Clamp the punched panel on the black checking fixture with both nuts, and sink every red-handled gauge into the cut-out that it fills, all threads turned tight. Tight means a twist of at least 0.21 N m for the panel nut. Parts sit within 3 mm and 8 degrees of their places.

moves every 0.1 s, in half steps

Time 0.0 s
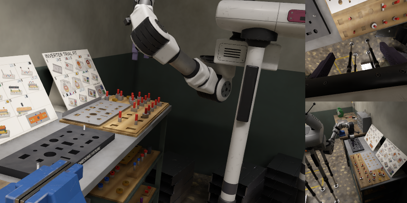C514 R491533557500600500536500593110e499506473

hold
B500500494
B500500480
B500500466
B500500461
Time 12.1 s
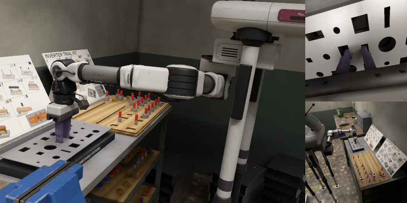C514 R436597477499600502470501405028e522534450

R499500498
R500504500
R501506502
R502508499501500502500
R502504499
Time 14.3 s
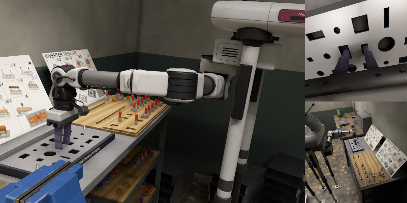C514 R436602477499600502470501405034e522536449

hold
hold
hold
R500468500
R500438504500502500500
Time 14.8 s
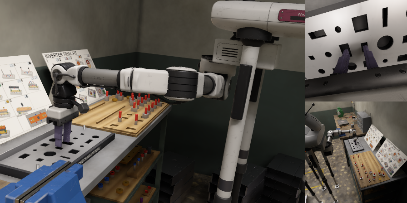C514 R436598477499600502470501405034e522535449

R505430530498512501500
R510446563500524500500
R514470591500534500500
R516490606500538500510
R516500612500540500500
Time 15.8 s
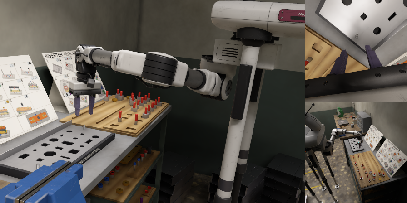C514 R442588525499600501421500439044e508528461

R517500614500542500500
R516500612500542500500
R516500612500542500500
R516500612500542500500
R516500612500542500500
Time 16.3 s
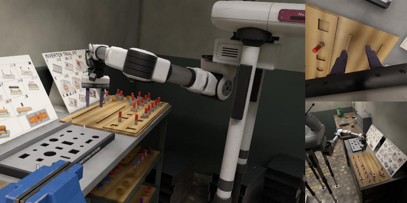C514 R446588555500600501403500474044e493528477

R518500611500542500500
R519500613500540500500
R517500614500540500500
R516500612500542500500
R516500612501542502500
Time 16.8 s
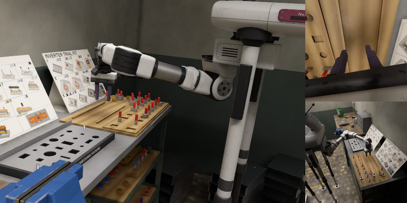C514 R450588585500600500401500512044e481529500

R516500612501542502500
R516500612500542500500
R517500614500542500500
R517500614500542500500
R516500612503542501500
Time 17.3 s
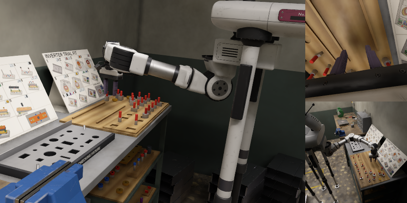C514 R454588615501600500413501549044e476531528

R516500612503542501500
R516500612501540502500
R516500606501538502500
R512500585501532502500
R508500559500522500500
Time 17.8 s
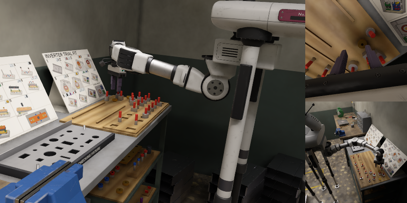C514 R459589644500600500437500577044e480534555

R504498531500512500500
hold
hold
hold
hold
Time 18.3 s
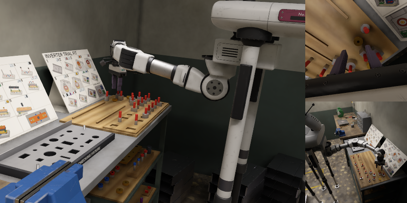C514 R459588646500600500439500579044e481534559

R495514504501508502500
R492528507503516501500
R492550507502512499500
R495564504
R498564501
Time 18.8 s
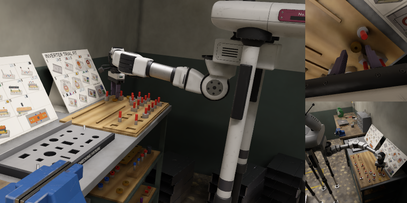C514 R457598647500600501445500584044e481539560

R500548500
R500526500
hold
hold
R500500500500502500460
R500500500500502500460
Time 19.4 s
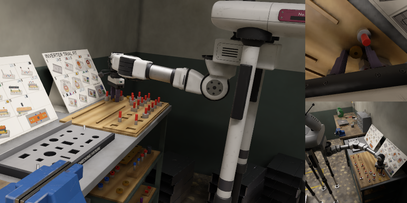C514 R457604647500600501446499584044e481542560

R500500500500500500460
R500500500500500500461
hold
hold
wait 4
R500470500
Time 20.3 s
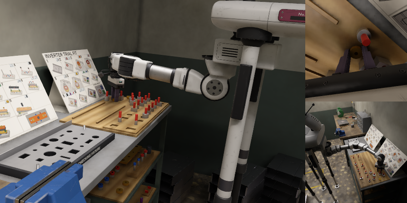C514 R457605647500600501446499584029e481542560

R500440496500498500500
R499424481500494500500
R497430460500488500500
R492454432500478500500
R490480409500470500500
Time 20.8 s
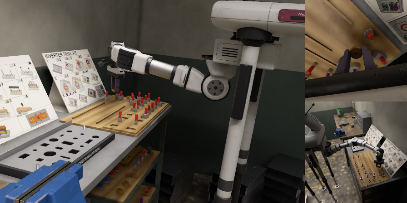C514 R457589639499600501438499579029e479534551

R487496397499466498500e480496400
R488500393499464498500e486500398
R487502391497464499500
R487500391499464498500
R487500391499464498500
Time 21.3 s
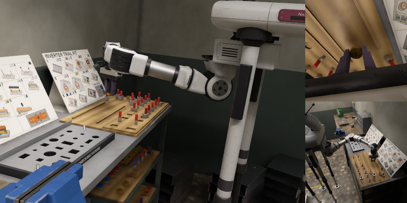C514 R454588612499600501417499555029e476532524

R487500391499464498500
R489500390499464498500
R489500390500464500500
R487500391498464501500
R487500391497464499500
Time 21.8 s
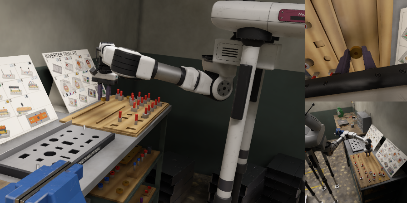C514 R451588582499600501403499525029e482530497

R488500393499464498500
R488500393500464500500
R488500393500464500500
R487500391499464498500
R487500391499464498500
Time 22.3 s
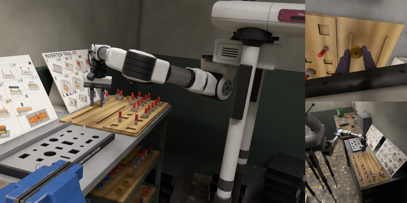C514 R448589554500600501400500492029e494529476

R487500391500464500500
R489500395498466501500
R487502397498466501500
R489506407499468498500
R491514422499472498500
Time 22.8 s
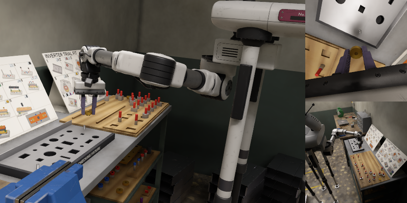C514 R445589526500600500408500461029e507529461

R495526450500482500500
R497532475
R499524492
hold
R500500500
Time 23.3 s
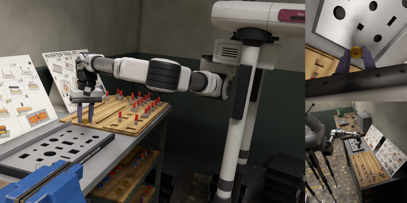C514 R445595519500600500411500454029e511532458

hold
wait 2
R500500500
R498502501499500498500
R497506499
R500510500
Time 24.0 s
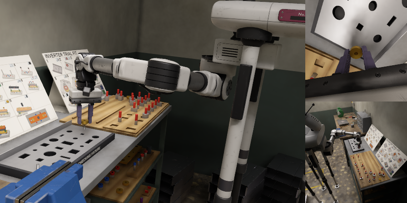C514 R444596519501600500411501454029e510532458

R500512500
R500512500
R500510500
R500510500
R500510500
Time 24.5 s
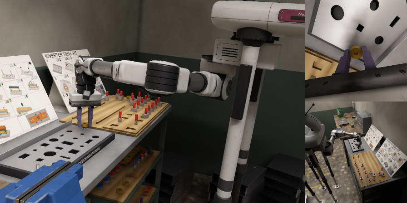C514 R444599519501600500411501454029e510533458

R500512500
hold
R502506499
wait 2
R502504499500546500500
R502502499500590500500
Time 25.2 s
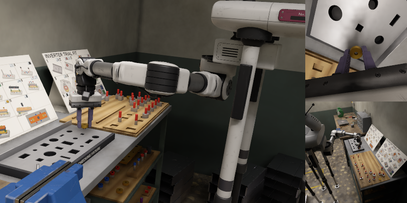C514 R444599519500600500406500465029e510534458

R502502499500610500500
R502502499500612500500
R502502499500612500500
R502502499500612500500
R502502499500612500500
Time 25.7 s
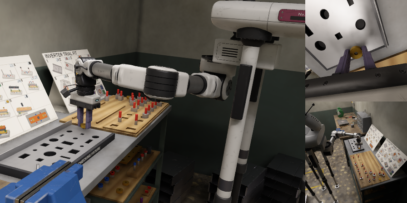C514 R444599519501600500420500560029e509537458

R502502499500612500500
R502502499500612500500
R502502499501612502500
R502502499501612502500
R502502499500610500500
